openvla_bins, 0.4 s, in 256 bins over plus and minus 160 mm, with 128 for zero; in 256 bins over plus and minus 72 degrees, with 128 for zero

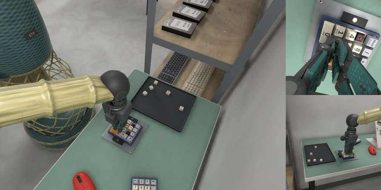R -87 110 664, -3 58 81, 88 40 -25, 8. Camera 658, 3 -58 -81

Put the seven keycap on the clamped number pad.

128 118 115 129 128 128 55
